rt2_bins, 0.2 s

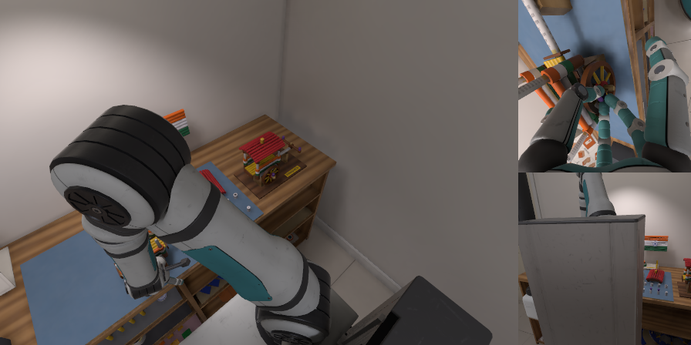R 441 206 96, 49 2 -87, -29 94 -14, 7, tips 0 -14 147, 90 -29 145, 6 5 146, -8 10 147, -90 -29 145. Base. Camera 2 137 887, 51 -43 -74, -65 -76 0

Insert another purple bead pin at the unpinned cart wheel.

0 128 127 127 128 128 128 242 128 128 128 128 128 128 129 128 128 128 128 128 128 128 128 128 128 128
